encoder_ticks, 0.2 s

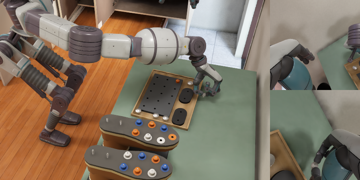R joints -40 145 64 78 76 -59 28, 945 -255 34, -9 -36 -93, 95 25 -19, 2, tips 24 41 134, 27 72 135, 9 54 80. L joints 142 27 -75 100 72 -98 70, 760 -24 346, 0 0 -100, -100 0 0, 119, tips 22 14 152, 30 -130 154, 6 -130 154. Torso joints 270. Base. Camera 921 -1332 1052, -19 70 -69, 97 26 0
1592,3696,2776,2934,2907,1380,2363,2,24,41,134,27,72,135,9,54,80,3660,2354,1191,3191,2862,938,2842,119,22,14,152,30,-130,154,6,-130,154,270,0,0,2048

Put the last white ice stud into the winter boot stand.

1610,3649,2788,2978,2880,1386,2419,0,25,48,130,28,67,133,9,55,79,3660,2353,1191,3190,2862,937,2843,119,22,14,152,30,-130,154,6,-130,154,270,0,0,2048
